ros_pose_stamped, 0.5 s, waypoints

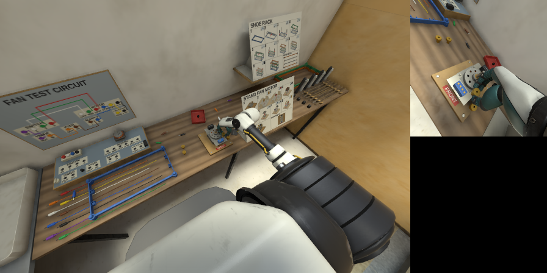R 423 -369 894, -1 0 -100, 90 43 0, 17, tips 15 31 124, 24 63 125, 6 63 125, -10 40 66, -21 39 59. Base. Head -29 55. Camera 54 -38 1553, 50 -28 -82, -49 -87 0
pose: {position: {x: 0.4226, y: -0.3691, z: 0.8942}, orientation: {x: -0.533, y: -0.846, z: 0.001, w: 0.003}}
gripper: {position: 0.0170}
thumb: {thumb_x: 0.0148, thumb_y: 0.0309, thumb_z: 0.1241}
index: {index_x: 0.0241, index_y: 0.0626, index_z: 0.1252}
middle: {middle_x: 0.0064, middle_y: 0.0631, middle_z: 0.1252}
ring: {ring_x: -0.0102, ring_y: 0.0400, ring_z: 0.0657}
little: {little_x: -0.0211, little_y: 0.0389, little_z: 0.0593}
base: {forward: 0.0000, left: 0.0000, turn_left: 0.000}
head: {pan: -0.507, tilt: 0.958}

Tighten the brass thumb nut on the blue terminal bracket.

pose: {position: {x: 0.4223, y: -0.3680, z: 0.8947}, orientation: {x: -0.868, y: -0.497, z: 0.000, w: 0.005}}
gripper: {position: 0.0000}
thumb: {thumb_x: 0.0188, thumb_y: 0.0637, thumb_z: 0.1094}
index: {index_x: 0.0214, index_y: 0.0457, index_z: 0.1183}
middle: {middle_x: 0.0057, middle_y: 0.0459, middle_z: 0.1173}
ring: {ring_x: -0.0101, ring_y: 0.0403, ring_z: 0.0606}
little: {little_x: -0.0205, little_y: 0.0394, little_z: 0.0552}
